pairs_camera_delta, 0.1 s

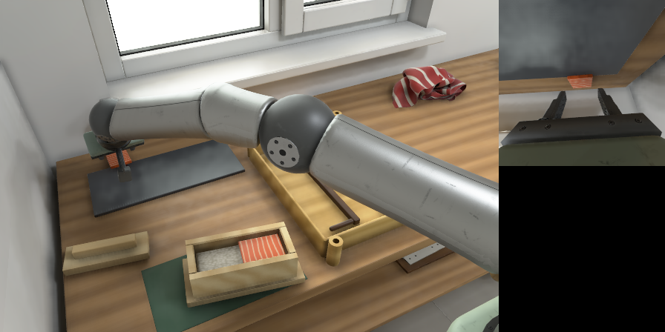R -310 -37 879, -30 19 93, -88 31 -35, 61. Base. Camera 1384, -3 -78 -63

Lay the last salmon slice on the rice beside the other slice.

position x=-1 y=+10 z=+10 rotation rx=+0.0 ry=+0.0 rz=+0.1 grip=-3
